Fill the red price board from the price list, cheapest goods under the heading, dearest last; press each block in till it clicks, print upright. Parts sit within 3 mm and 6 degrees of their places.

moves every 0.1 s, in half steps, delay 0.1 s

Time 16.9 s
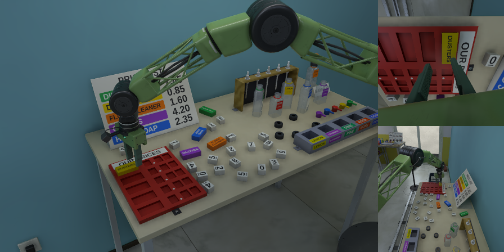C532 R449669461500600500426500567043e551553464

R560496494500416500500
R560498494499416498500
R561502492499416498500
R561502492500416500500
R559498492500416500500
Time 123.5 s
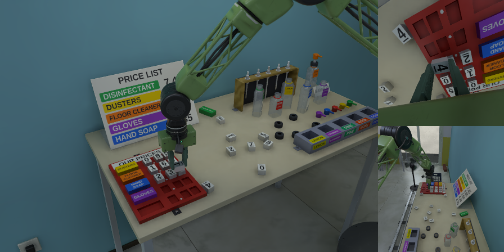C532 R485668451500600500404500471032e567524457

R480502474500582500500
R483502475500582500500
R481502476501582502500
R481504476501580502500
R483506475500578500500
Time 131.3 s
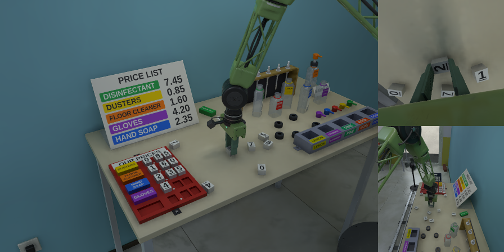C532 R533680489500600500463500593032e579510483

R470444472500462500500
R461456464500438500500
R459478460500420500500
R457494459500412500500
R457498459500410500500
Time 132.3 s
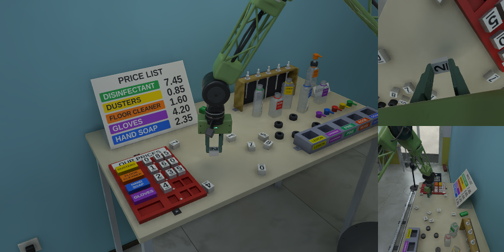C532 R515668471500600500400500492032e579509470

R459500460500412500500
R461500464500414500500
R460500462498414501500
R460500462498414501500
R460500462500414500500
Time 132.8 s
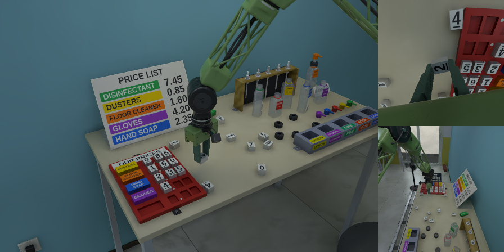C532 R504668461500600500437500422032e575514463

R460502462500414500500
R459502463500414500500
R459502463499414503500
R458504461499414503500
R459512458500428500500
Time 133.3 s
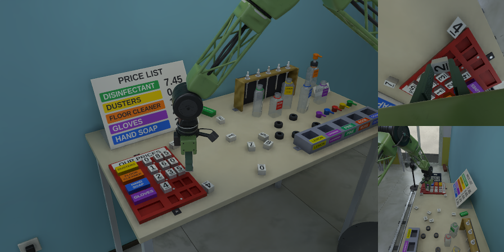C532 R493668451500600500511500401032e571520457

R460522462500452500500
R471530474500474500500
R486528489
R498518496
hold
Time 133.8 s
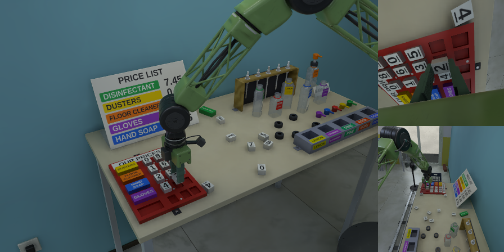C532 R485674443500600500549500413032e565528452

hold
R500500500500498500500
R500508500
R500514500500500500500
R500516500
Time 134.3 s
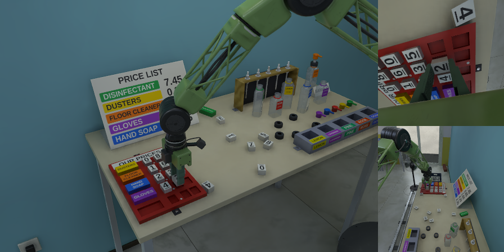C532 R485676443500600500549500413032e565529452

R500518500
R500522500
R500526500
R500526500
R500530500
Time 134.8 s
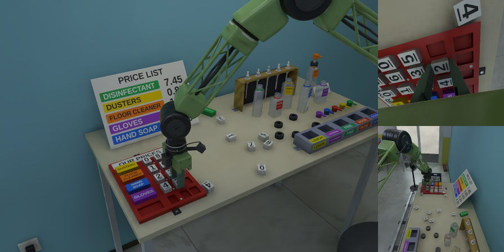C532 R485679443500600500549500413032e563532452

hold
R500526500
R500514500
R500500500
R500498500
R500496500
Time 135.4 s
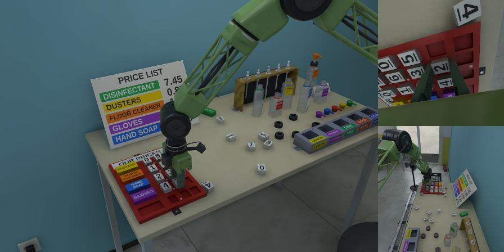C532 R485679443500600500549500413032e563532452

hold
hold
R500496500500500500510
hold
hold
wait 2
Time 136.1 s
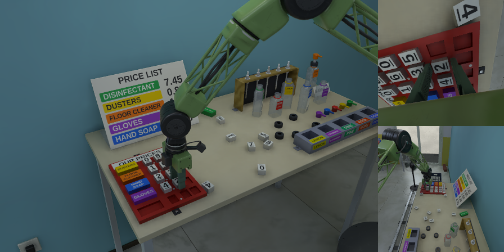C532 R485679443500600500549500413043e563531452

hold
R500486500
R504468500
R530454507500504500500
R559456515500510500500
R582468521500518500500
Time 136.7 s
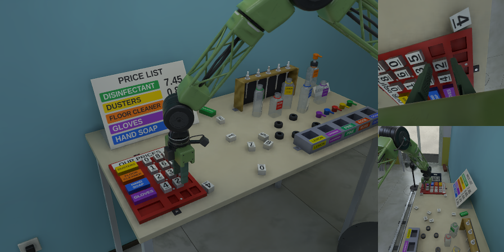C532 R489672444500600500547500412043e567526452

R596484525500524500500
R603496526500528500500
R604498528501528497500
R603500526501528497500
R603500526499528498500
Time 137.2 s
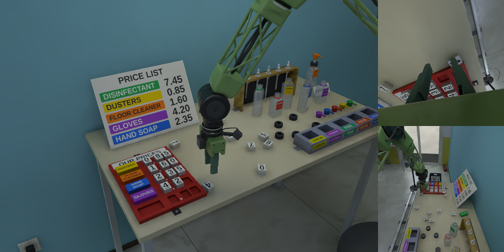C532 R515669451500600500526500403043e578511456

R605500525500528500500
R603500526500528500500
R603502526501528497500
R601504527501526497500
R590510524499520498500
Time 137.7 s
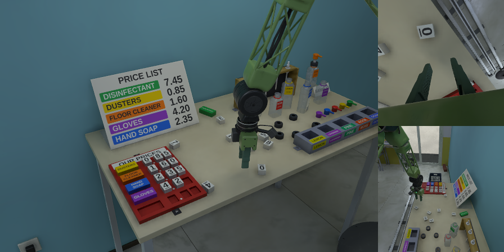C532 R542669458500600500500500400043e587500460

R577518519500516500500
R551526512
R525524505
R508516503
hold
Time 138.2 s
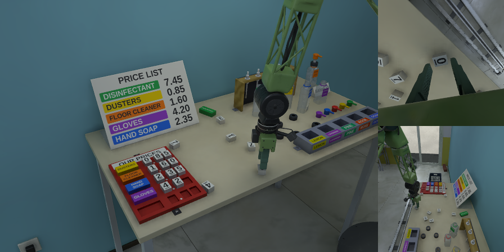C532 R557674461500600500491500400043e588499462

hold
hold
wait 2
R500516500
R500532500
R500534500
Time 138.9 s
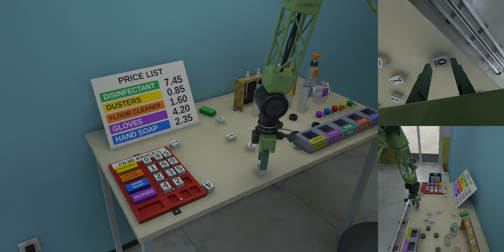C532 R557675461500600500491500400043e587500462

R501524502
R500512500
R500504500
hold
hold
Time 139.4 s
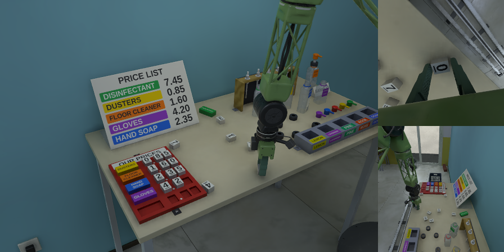C532 R557681461500600500491500400043e583505462

R500500500500502500460
R500500500500502500460
R500500500500500500460
R500500500500498500466
hold
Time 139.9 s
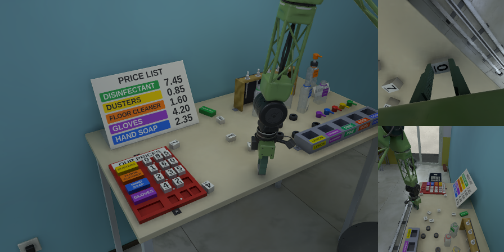C532 R557681461500600500490500400033e583505462

hold
hold
hold
R500484500
R497466499500504500500
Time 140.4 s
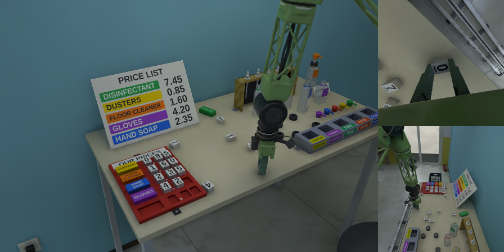C532 R557681461500600500491500400032e583505462

R479448495500516500500
R457444490499532498500
R442458487499554498500
R437478487500574500500
R432496485501582502500
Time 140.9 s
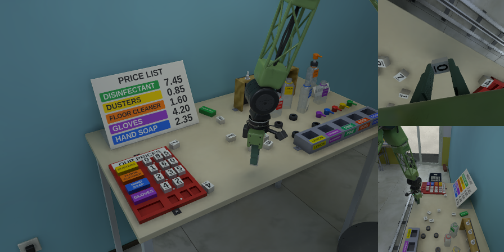C532 R548669459500600500461500408032e590498462

R432498485501582502500
R435500486500582500500
R435500486500582500500
R435500486501582502500
R435500486501582502500
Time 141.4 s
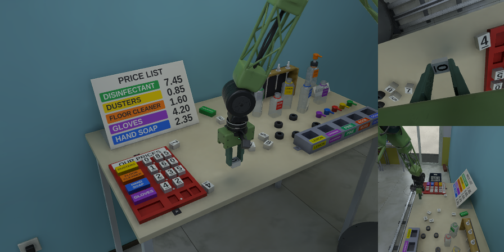C532 R530668456501600500408501460032e585503459

R435500486500582500500
R435500486498582501500
R435502486501582502500
R435500486501582502500
R434502484500582500500
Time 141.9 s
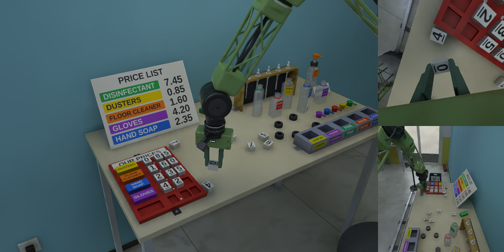C532 R513668452501600500406500534032e579509458

R432504485500582500500
R429506484501580502500
R436516485501564502500
R446524487501540502500
R467528492500518500500
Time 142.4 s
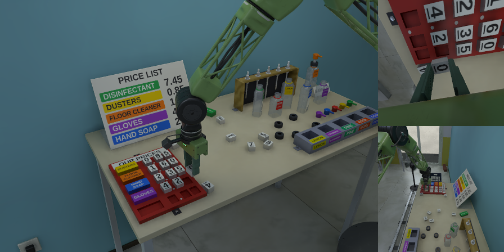C532 R495671448501600500447500585032e571519455

R487526497498506501500
R498516501
R501506502
hold
hold
R500506500
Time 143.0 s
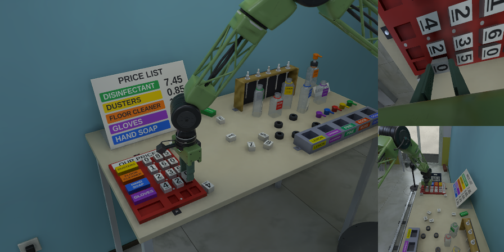C532 R492675448500600499451501587032e568524455

R499512498
R497518499
R498518501
R500522500
R502524499
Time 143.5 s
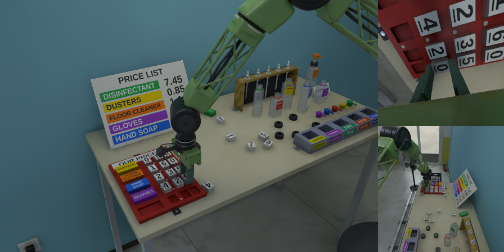C532 R492678447500600499451500587032e566527455

R500526500
R500530500
R500530500500500500500
R500526500
R500514500
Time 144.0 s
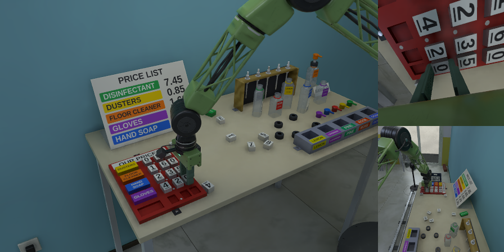C532 R492679448500600500451500587032e565527454

R500500500
R500498500
hold
hold
R500498500500500500510
hold
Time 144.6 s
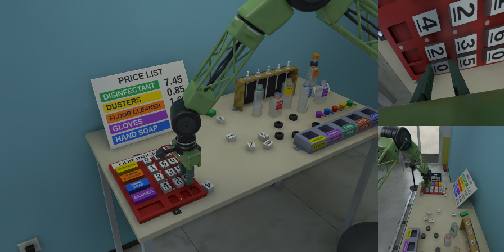C532 R492679448500600500451500587032e566527454

hold
hold
hold
hold
R500482500
R502466504
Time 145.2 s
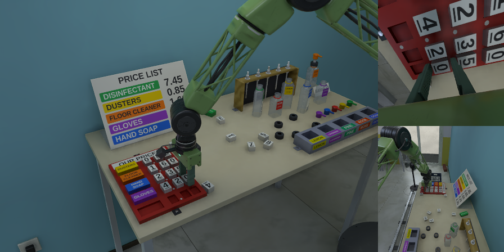C532 R492679448500600500451500587043e566527454

R510454529500490500500
R520456557500476500500
R528470582500458500500
R531484592500442500500
R530498599499432498500
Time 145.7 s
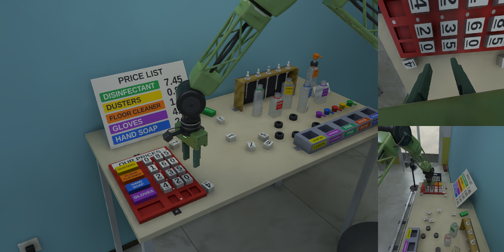C532 R497669461500600500433500574043e571518462

R530500599499430498500
R528500598500430500500
R524498596500430500500
R524500596500430500500
R524502596500432500500
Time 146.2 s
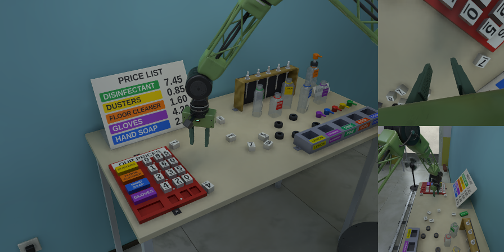C532 R504669486500600499402500519043e575514479

R522500596502432499500
R519500596502432499500
R518500596500432500500
R518502596500432500500
R516500597500432500500
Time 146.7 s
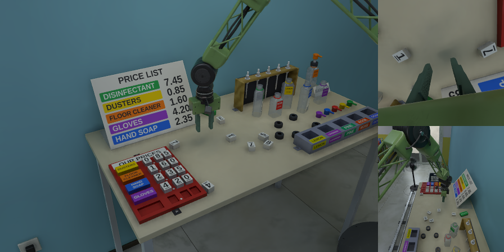C532 R510669512500600500409500458043e578514495

R515500600500440500500
R513500605500450500500
R512500608500470500500
R510502607500488500500
R510502607
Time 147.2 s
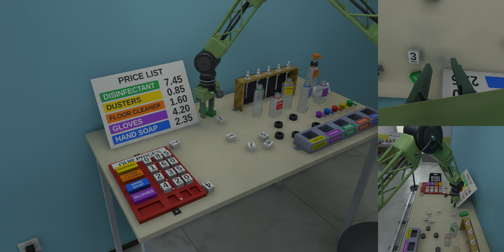C532 R513669540500600499435500424043e581515513

R506504605
R506510596503500501500
R504518583
R503524555
R500524527500500500500
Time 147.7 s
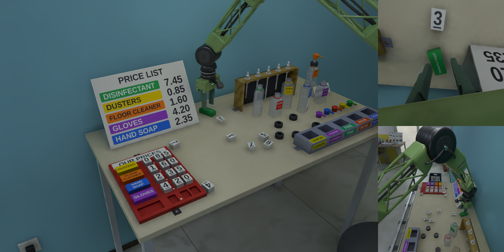C532 R515672565500600500436500423043e584521530

R499516507
hold
hold
R500500500
R500504500
R501516502
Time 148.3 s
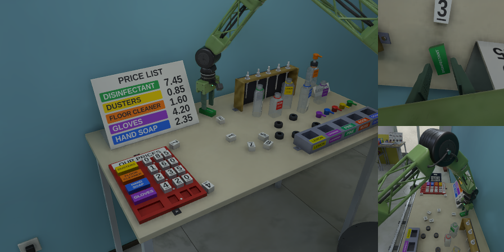C532 R515674566500600500436500423043e583524532

R501530502
R499532503
R500524500
hold
hold
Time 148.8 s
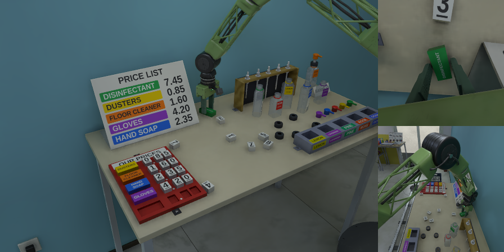C532 R515680567500600500436500423043e580528534

R500500500
hold
R500502500500500500460
R500500500500500500460
R500500500500500500460
hold
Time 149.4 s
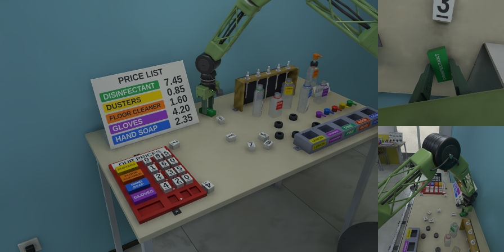C532 R515681567500600500436500423033e580528534

hold
hold
hold
hold
R500482500
R500464496
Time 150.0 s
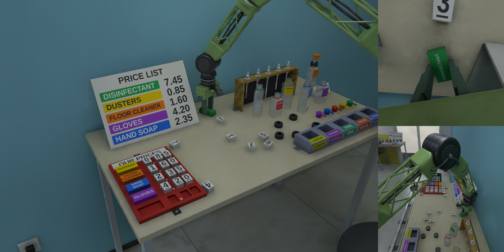C532 R515681567500600500436500423032e580528534

R506446477500498500500
R514444452500496500500
R517456424500492500500
R516476404500488500500
R511494393499484498500
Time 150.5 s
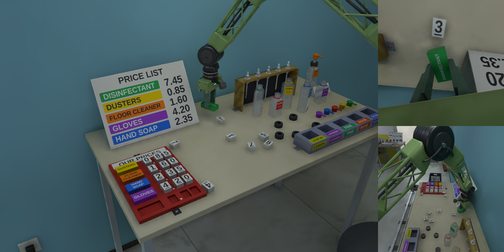C532 R518669557499600500438500421032e585517526

R505496390499478498500
R494500391499474498500
R486500393500474500500
R476500396500474500500
R472500396500472500500
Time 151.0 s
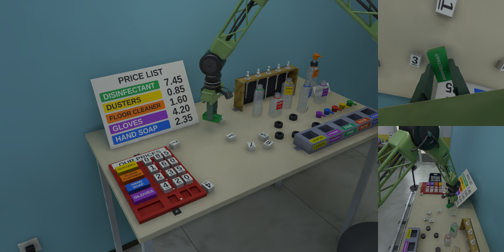C532 R517668529500600500455500411032e582512508

R464500397498472501500
R458498400498472501500
R454500400500472500500
R450502402500474500500
R448500403500474500500
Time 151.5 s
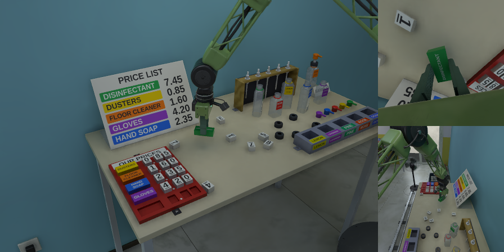C532 R507668502500600500479500402032e577513490

R446500406498472501500
R446500406498472501500
R446500406500474500500
R445500405500474500500
R445502405498474501500
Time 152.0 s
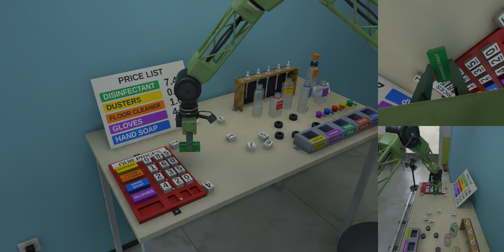C532 R493668477500600500504500400032e571519473

R446500406498472501500
R449500405500472500500
R450502402500474500500
R453500403499474503500
R455500402499474503500
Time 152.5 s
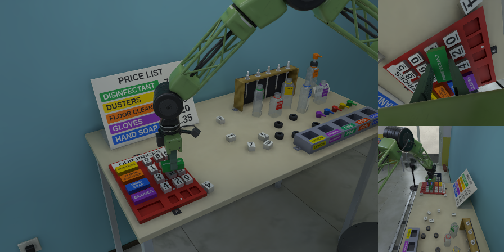C532 R479668451501600500529500404032e565528457

R456500401500474500500
R459504402500480500500
R464508408500486500500
R474514421498492501500
R480526443498496501500
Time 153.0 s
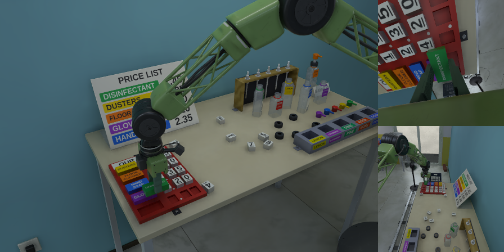C532 R468669425501600500547500412032e560539441

R489528470
R497526490
R500514500
hold
R500502500
